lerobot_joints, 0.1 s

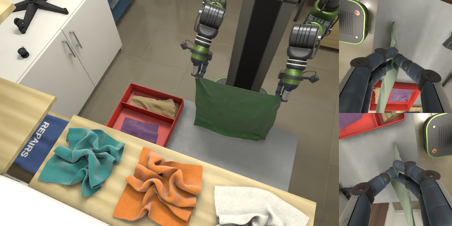R joints -13 -6 133 -15 -83 -163, 466 -168 346, 12 0 -99, -98 15 -12, 0, tips 0 -4 146, 12 5 147, -12 5 147. L joints -15 -5 133 -16 -84 -161, 464 157 344, 12 0 -99, 98 15 12, 0, tips 0 6 147, 12 -5 148, -12 -5 148. Torso joints 814. Base. Camera 1068 25 1183, -42 -25 -88, -38 92 -8
{"right_j1.pos": -12.6, "right_j2.pos": -5.5, "right_j3.pos": 133.4, "right_j4.pos": -14.8, "right_j5.pos": -83.1, "right_j6.pos": -162.6, "right_grip.pos": 0, "right_thumb_x.pos": 0.0, "right_thumb_y.pos": -4.1, "right_thumb_z.pos": 146.4, "right_index_x.pos": 11.5, "right_index_y.pos": 4.7, "right_index_z.pos": 147.3, "right_middle_x.pos": -11.5, "right_middle_y.pos": 4.8, "right_middle_z.pos": 147.4, "left_j1.pos": -14.8, "left_j2.pos": -5.3, "left_j3.pos": 133.0, "left_j4.pos": -16.5, "left_j5.pos": -83.6, "left_j6.pos": -160.9, "left_grip.pos": 0, "left_thumb_x.pos": 0.0, "left_thumb_y.pos": 5.8, "left_thumb_z.pos": 146.5, "left_index_x.pos": 11.5, "left_index_y.pos": -5.4, "left_index_z.pos": 147.6, "left_middle_x.pos": -11.5, "left_middle_y.pos": -4.7, "left_middle_z.pos": 147.9, "t1.pos": 813.8, "forward.pos": 0.0, "left.pos": 0.0, "turn_left.pos": 0.0}

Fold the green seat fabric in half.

{"right_j1.pos": -12.3, "right_j2.pos": -1.8, "right_j3.pos": 135.9, "right_j4.pos": -14.1, "right_j5.pos": -90.9, "right_j6.pos": -164.5, "right_grip.pos": 0, "right_thumb_x.pos": 0.0, "right_thumb_y.pos": 8.0, "right_thumb_z.pos": 140.3, "right_index_x.pos": 11.5, "right_index_y.pos": -4.3, "right_index_z.pos": 143.3, "right_middle_x.pos": -11.5, "right_middle_y.pos": -4.9, "right_middle_z.pos": 143.3, "left_j1.pos": -14.8, "left_j2.pos": -1.6, "left_j3.pos": 135.5, "left_j4.pos": -16.3, "left_j5.pos": -91.4, "left_j6.pos": -162.8, "left_grip.pos": 0, "left_thumb_x.pos": 0.0, "left_thumb_y.pos": -6.1, "left_thumb_z.pos": 141.3, "left_index_x.pos": 11.5, "left_index_y.pos": 4.5, "left_index_z.pos": 143.0, "left_middle_x.pos": -11.5, "left_middle_y.pos": 6.1, "left_middle_z.pos": 142.9, "t1.pos": 813.8, "forward.pos": 0.0, "left.pos": 0.0, "turn_left.pos": 0.0}
